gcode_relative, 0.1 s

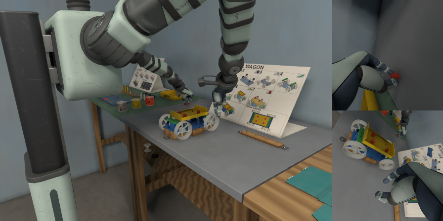R 422 -199 142, 0 1 -100, 55 84 0, 13, tips 12 21 105, 13 57 105, 5 37 62, -9 34 55. L 715 352 16, 12 35 -93, -97 26 -3, 4, tips 13 -27 104, 13 -50 105, 5 -37 60, -9 -34 53. Base. Camera -120 -728 374, 51 81 -28, 84 -54 -4

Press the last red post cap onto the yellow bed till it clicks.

T1 G91 G1 X0.0 Y0.0 Z0.0 A0.0 B0.0 C0.0 S13.0
T2 G91 G1 X0.0 Y0.0 Z0.0 A0.0 B0.0 C0.0 S0.0
